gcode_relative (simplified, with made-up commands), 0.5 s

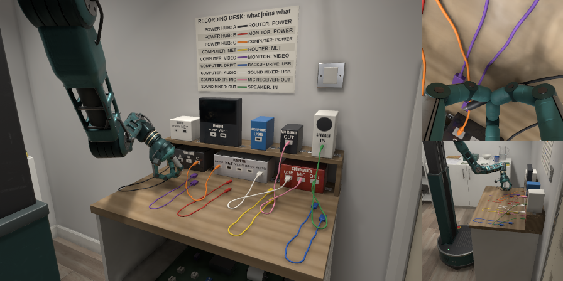R 508 105 36, 27 -17 -95, 5 98 -16, 2, tips 0 -10 137, 6 3 133, -10 6 137. Base. Camera -258 -480 430, 85 46 -26, 47 -88 -2

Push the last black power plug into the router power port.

G91 G1 X16.0 Y35.6 Z55.4 A1.8 B4.3 C12.8 S0.0
M100 (middle) 0.9 0.1 -0.3
